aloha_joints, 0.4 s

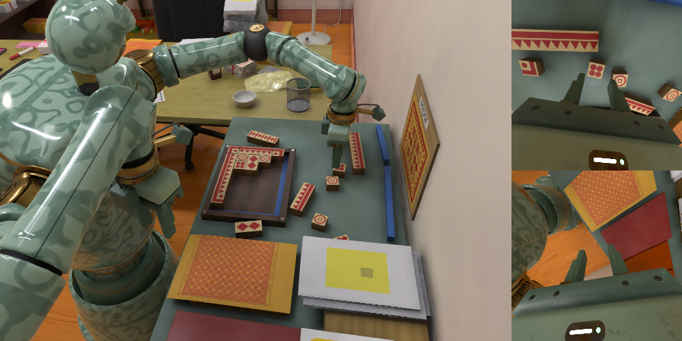R joints 138 57 -78 134 -99 132 -36, 338 -221 1041, 0 -1 -100, 94 -33 0, 39. L joints 113 30 -98 75 129 -105 70, 633 189 862, 1 0 -100, -12 -99 0, 43. Torso joints 178. Base. Camera 593 -574 1511, -17 72 -68, 98 17 -6
[1.972, 0.515, -1.712, 1.302, 2.260, -1.827, 1.230, 0.39, 2.406, 1.000, -1.359, 2.331, -1.724, 2.310, -0.625, 0.36, 0.178, 0.000, 0.000, 0.000]

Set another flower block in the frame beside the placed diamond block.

[1.958, 0.486, -1.702, 1.237, 2.244, -1.824, 1.191, 0.39, 2.405, 1.000, -1.360, 2.330, -1.724, 2.309, -0.626, 0.36, 0.179, 0.000, 0.000, 0.000]
